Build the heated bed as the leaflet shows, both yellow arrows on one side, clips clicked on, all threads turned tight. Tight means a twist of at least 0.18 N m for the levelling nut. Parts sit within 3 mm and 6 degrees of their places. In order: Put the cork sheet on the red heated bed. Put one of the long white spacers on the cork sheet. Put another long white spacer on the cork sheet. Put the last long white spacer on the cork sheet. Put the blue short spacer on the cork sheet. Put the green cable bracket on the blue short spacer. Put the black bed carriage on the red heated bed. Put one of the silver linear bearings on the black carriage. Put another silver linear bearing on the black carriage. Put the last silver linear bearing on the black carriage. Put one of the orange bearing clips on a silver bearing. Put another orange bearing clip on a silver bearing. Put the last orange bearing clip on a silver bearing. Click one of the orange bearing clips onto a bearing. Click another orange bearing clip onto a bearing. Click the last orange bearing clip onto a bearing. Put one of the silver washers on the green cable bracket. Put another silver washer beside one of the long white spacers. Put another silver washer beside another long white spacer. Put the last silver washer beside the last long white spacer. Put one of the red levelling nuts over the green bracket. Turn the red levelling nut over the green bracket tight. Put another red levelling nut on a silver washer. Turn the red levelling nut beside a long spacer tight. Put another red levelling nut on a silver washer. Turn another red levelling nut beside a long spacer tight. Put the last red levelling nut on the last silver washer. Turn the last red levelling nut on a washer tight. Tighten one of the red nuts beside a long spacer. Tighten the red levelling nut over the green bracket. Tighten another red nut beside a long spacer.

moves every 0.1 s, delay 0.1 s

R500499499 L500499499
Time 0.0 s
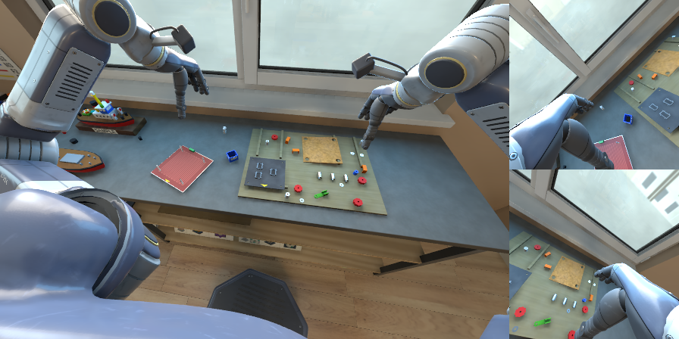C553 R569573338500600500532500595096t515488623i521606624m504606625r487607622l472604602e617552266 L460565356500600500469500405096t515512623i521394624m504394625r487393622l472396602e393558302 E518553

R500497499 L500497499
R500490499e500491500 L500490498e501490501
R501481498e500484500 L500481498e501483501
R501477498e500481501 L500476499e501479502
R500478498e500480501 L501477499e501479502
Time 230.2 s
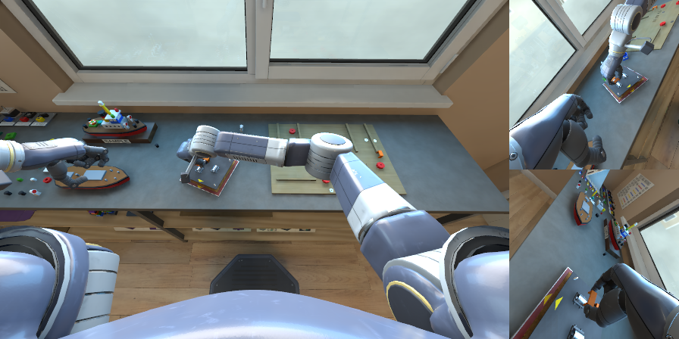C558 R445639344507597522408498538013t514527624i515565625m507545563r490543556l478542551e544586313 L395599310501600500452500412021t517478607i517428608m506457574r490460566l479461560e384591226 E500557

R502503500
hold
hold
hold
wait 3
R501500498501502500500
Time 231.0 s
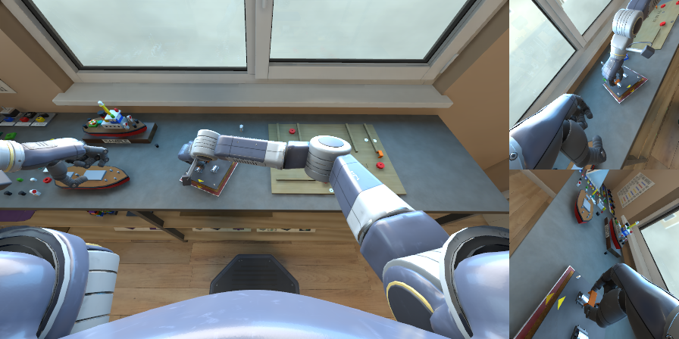C558 R445640345507597522408498538013t514527624i515565625m507545563r490543556l478542551e543586313 L395599310501600500452500412021t517478607i517428608m506457574r490460566l479461560e384591226 E500557

R500500497503502500500
R500502497
R501503498501501500500
R501504499
R501504499
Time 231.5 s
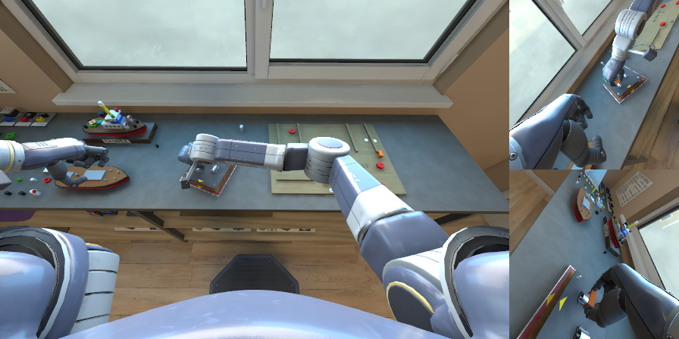C558 R445641344508597524409497540013t514527624i515565625m507545563r490543556l478542551e543587312 L395599310501600500452500412021t517478607i517428608m506457574r490460566l479461560e384592226 E500557

R501504499
R501504499
R500503499
hold
R501500497
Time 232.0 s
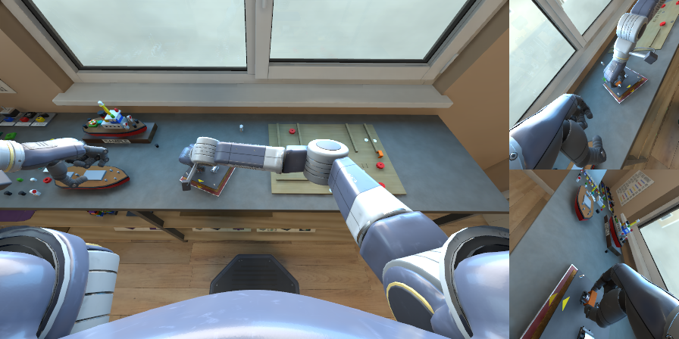C558 R445644344508597524409497540013t514527624i515565625m507545563r490543556l478542551e543588312 L395599310501600500452500412021t517478607i517428608m506457574r490460566l479461560e384592226 E500557

R501499497499500501500
R501499499495502503500
R502500501490503504500
R503500502489498504500
R503500502491494504500
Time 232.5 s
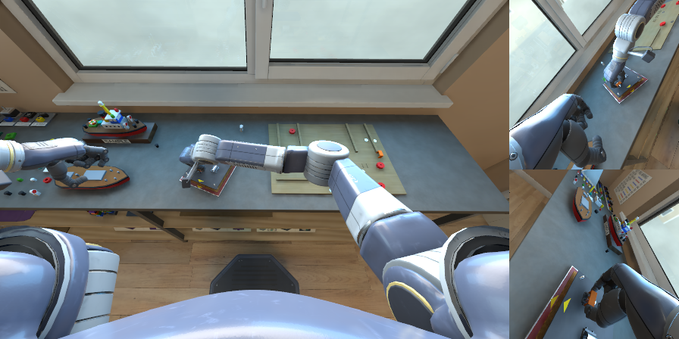C558 R445644344505598517410497543013t514527624i515566625m507545563r490543556l478542551e543589311 L395599310501600500452500412021t517478607i517428608m506457574r490460566l479461560e384592226 E500557

R502500501493498504500
R502500500494503503500
R501500499496503501500
R501500499498500500500
R501499499500499500500t503510498
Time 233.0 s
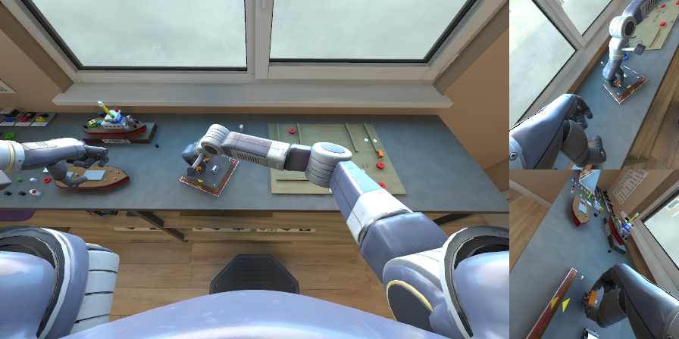C558 R445644344499600504409497542013t513527624i515566626m507545563r490543556l478542551e545590311 L395599310501600500452500412021t517478607i517428608m506457574r490460566l479461560e384591226 E500557

hold
hold
R501499499
R501498498
R500497498504501499500e499495502
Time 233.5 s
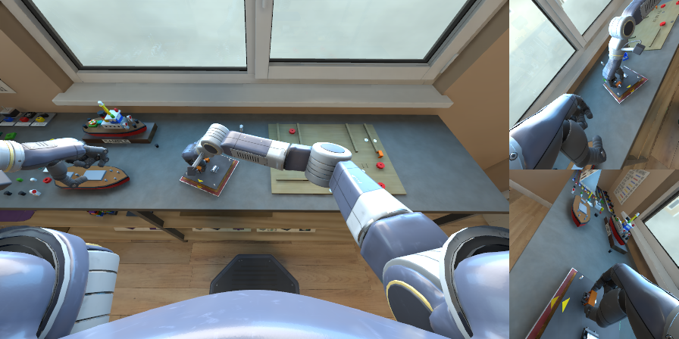C558 R445644344499600504409498541013t514527624i515566625m507545563r490543556l478542551e545590311 L395599310501600500452500412021t517478607i517428608m506457574r490460566l479461560e384592226 E500557

R500498497507501498500
R500499497505501498500
R500500497501501499500
R501500499496502502500
R502500501492502504500
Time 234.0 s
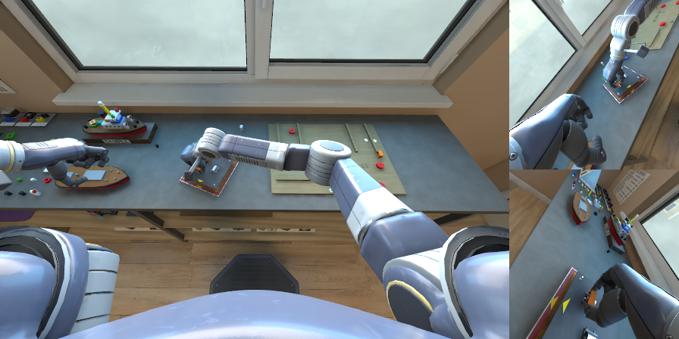C558 R445644344502599510409497542013t514527624i515566625m507545563r490543556l478542551e544589312 L395599310501600500452500412021t517478607i517428608m506457574r490460566l479461560e384592226 E500557

R502501501491499503500
R502501501492495503500
R501500500494498503500
R501500499495503503500
R501499499
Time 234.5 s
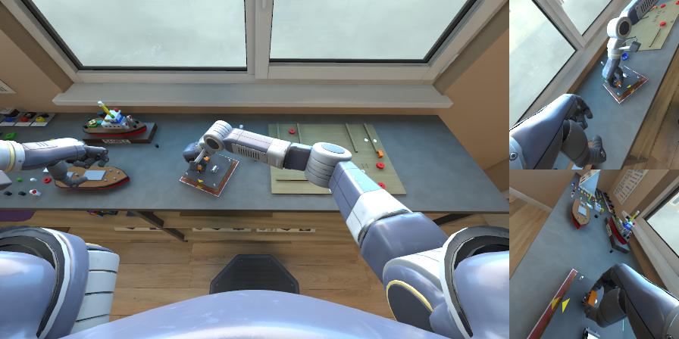C558 R445645344496600496409498541013t514527624i515566625m507545563r490543556l478542551e545590311 L395599310501600500452500412021t517478607i517428608m506457574r490460566l479461560e384592225 E500557

R501499499499500500500
R501499499500499500500
hold
hold
Rt502508498i501491498
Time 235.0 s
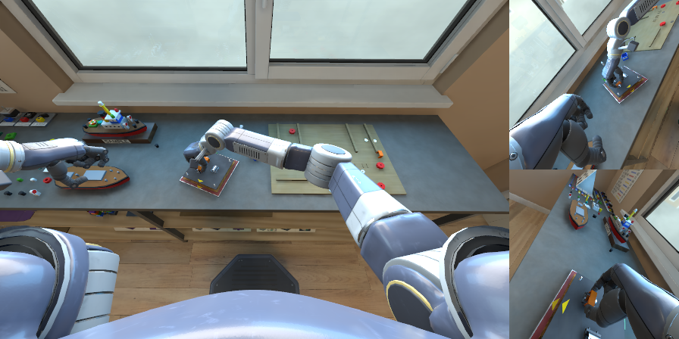C558 R445645345495600493410498543013t514527624i515566625m507545563r490543556l478542551e545591311 L395599310501600500452500412021t517478607i517428608m506457574r490460566l479461560e384592226 E500557

Rt501503500i501497500
Rt500499500i500501500
Rt500498500i500502500
Rt500497500i500503500
Rt500496500i500504500
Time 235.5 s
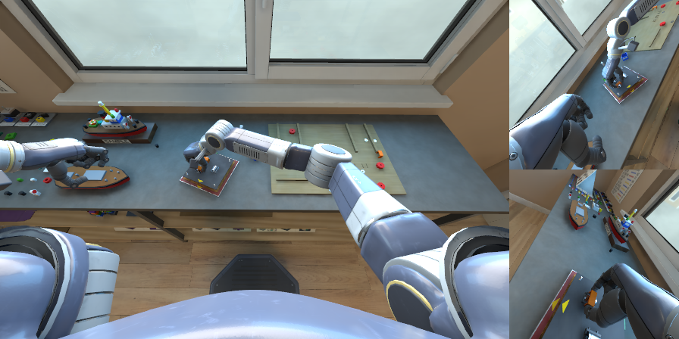C558 R445645345494600493410498543016t514525624i515568626m507545563r490543556l478542551e545591311 L395599310501600500452500412021t517478607i517428608m506457574r490460566l479461560e384592226 E500557

Rt501496500i500505500m500499505r500498503l501498502
Rm500498507r500497504l500499503
Rm500498507r500498506l501498506
Rm500500506
Rm500500504l500500503
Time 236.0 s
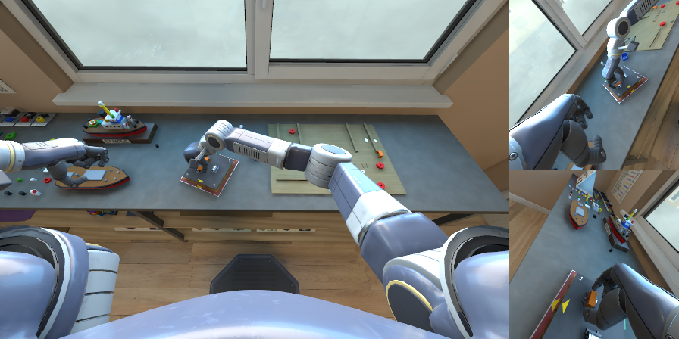C558 R445645345495600493410498543022t515521624i515573626m507543569r490540560l478540555e545591311 L395599310501600500452500412021t517478607i517428608m506457574r490460566l479461560e384592226 E500557

Rr500500502l500500502
Rm500500502r500500502l500500502
Ri500499499
Rr500500502
R501497499
R501487499
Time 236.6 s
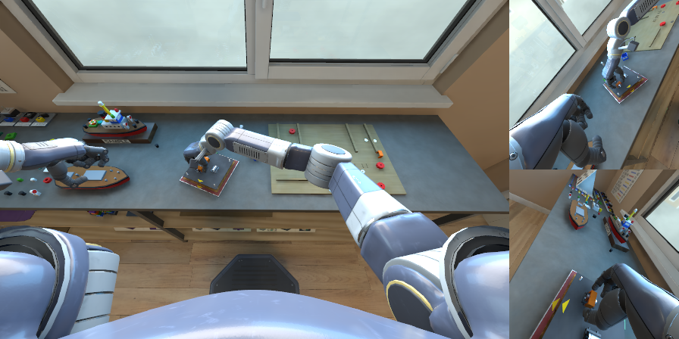C558 R445644345495600493410498543022t515521624i515573625m507543574r490540565l479539559e545591311 L395599310501600500452500412021t517478607i517428608m506457574r490460566l479461560e384592226 E500557

R505476499i500501500
R519471501500502500500e519489507
R536474503500504500500e533492505
R548484504501507500500e542500499
R552494505501508500500e544506493
